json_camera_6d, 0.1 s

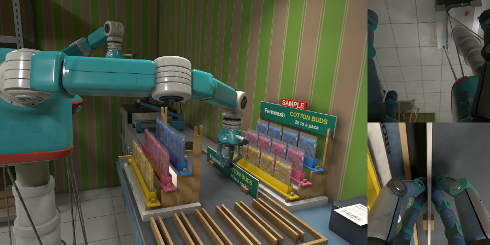R 153 141 851, -4 98 20, -91 -11 40, 4, tips 0 -8 123, 9 0 123, 0 9 123, -8 0 123. L -319 -208 1166, -3 98 20, 90 12 -42, 126, tips 0 73 123, 73 0 123, 0 -73 123, -73 0 123. Base. Camera 372, 3 -98 -21
{"right": {"position": [0.153, 0.141, 0.851], "rotation": [-0.412, 0.169, -0.895, -0.910, -0.115, 0.398], "gripper": 0.004, "thumb": [0.000, -0.008, 0.123], "index": [0.009, 0.000, 0.123], "middle": [0.000, 0.009, 0.123], "ring": [-0.008, 0.000, 0.123]}, "left": {"position": [-0.319, -0.208, 1.166], "rotation": [0.439, -0.169, 0.883, 0.898, 0.119, -0.424], "gripper": 0.126, "thumb": [0.000, 0.073, 0.123], "index": [0.073, 0.000, 0.123], "middle": [0.000, -0.073, 0.123], "ring": [-0.073, 0.000, 0.123]}, "base": [0.000, 0.000, 0.000]}

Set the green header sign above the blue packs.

{"right": {"position": [0.153, 0.137, 0.849], "rotation": [-0.412, 0.170, -0.895, -0.910, -0.115, 0.398], "gripper": 0.000, "thumb": [0.000, 0.003, 0.117], "index": [-0.008, 0.000, 0.113], "middle": [0.000, -0.006, 0.113], "ring": [0.008, 0.000, 0.113]}, "left": {"position": [-0.319, -0.208, 1.166], "rotation": [0.439, -0.169, 0.883, 0.898, 0.119, -0.424], "gripper": 0.126, "thumb": [0.000, 0.073, 0.123], "index": [0.073, 0.000, 0.123], "middle": [0.000, -0.073, 0.123], "ring": [-0.073, 0.000, 0.123]}, "base": [0.000, 0.000, 0.000]}
